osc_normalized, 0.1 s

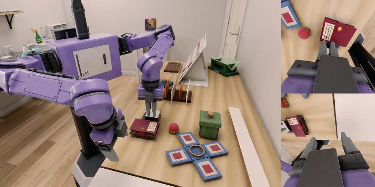R 613 -194 928, -13 29 -95, 50 -81 -32, 74. L 529 24 896, 0 0 -100, -80 -60 0, 13. Base. Camera 961 -382 1303, -68 56 -47, 65 75 -5

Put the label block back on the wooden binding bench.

[-0.054, 0.115, -0.010, -0.001, -0.059, -0.013, -0.73, -0.071, 0.114, 0.019, 0.001, 0.004, 0.097, 0.73, 0.000, 0.000, 0.000]
